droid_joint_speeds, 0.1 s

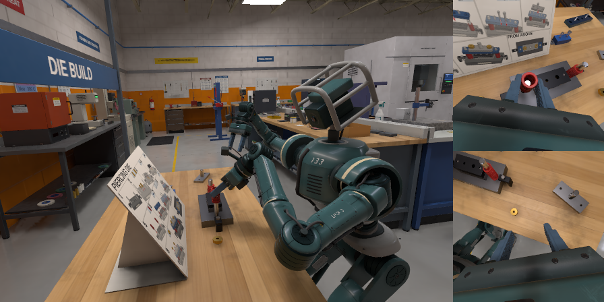R joints 19 87 29 121 -68 108 7, 320 -367 176, 35 20 -91, 52 -86 1, 62. L joints 79 27 -59 123 -126 91 53, 462 13 117, 65 -37 -67, -50 -86 -1, 29. Torso joints 266. Base. Camera 548 807 445, -15 -96 -23, -99 17 -4

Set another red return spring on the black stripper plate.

[0.00, 0.00, 0.00, 0.00, 0.00, 0.00, 0.00, 0.44, -0.25, 0.09, -0.17, 0.12, -0.28, -0.16, 0.05, 1.00, 0.000, 0.000, 0.000, 0.00]
